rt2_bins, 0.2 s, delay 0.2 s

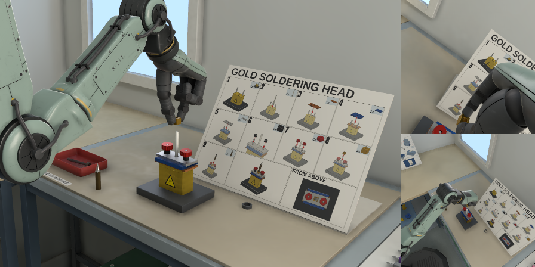R 556 148 1047, 2 5 -100, 99 17 3, 2, tips 20 41 148, 21 72 150, 8 54 77, -13 51 68. Camera -101 -682 1360, 63 71 -32, 76 -65 4

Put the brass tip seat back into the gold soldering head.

0 128 127 122 128 128 128 255 128 128 128 128 128 128 128 128 128 128 128 128
